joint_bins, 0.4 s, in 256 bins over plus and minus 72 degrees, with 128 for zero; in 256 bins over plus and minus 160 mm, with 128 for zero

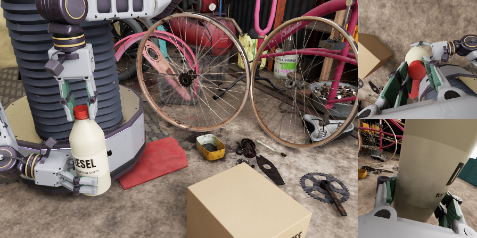R joints 10 4 -15 46 -67 54 -127, 542 -33 302, 46 87 -17, 88 -47 0, 79. L joints 46 10 -64 82 -136 96 -143, 537 -39 497, 1 0 -100, -37 -93 0, 36. Torso joints 68. Camera 1175 -122 803, -77 41 -49, 47 88 0

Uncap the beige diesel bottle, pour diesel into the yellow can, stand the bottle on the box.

128 128 128 128 128 128 128 154 128 128 128 128 128 128 128 62 128
